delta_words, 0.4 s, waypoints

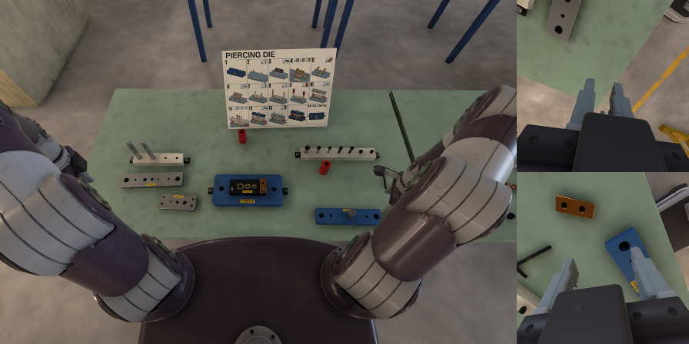R 429 785 319, 0 100 1, -38 1 -92, 72. L -484 648 316, 0 100 -1, 31 -1 -95, 23. Base. Head -1 61. Camera 1722, 0 88 48, 100 0 0

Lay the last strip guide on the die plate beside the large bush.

R right 73 down 33 away 2 cw 22 L right 0 ccw 1 B499500500 E500500
